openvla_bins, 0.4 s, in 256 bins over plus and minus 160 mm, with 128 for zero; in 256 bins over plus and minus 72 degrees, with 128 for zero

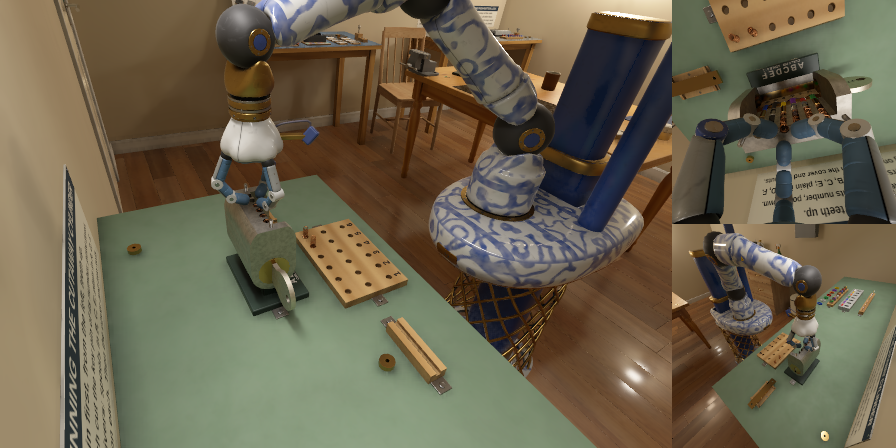R -133 -36 634, -7 81 58, -27 54 -80, 18, tips 0 -17 132, 15 9 132, -15 8 133. Base. Camera 514, 7 -81 -58

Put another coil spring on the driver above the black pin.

153 115 136 128 128 128 33 128 127 129 128 128 128 128 128 128 128 128 128
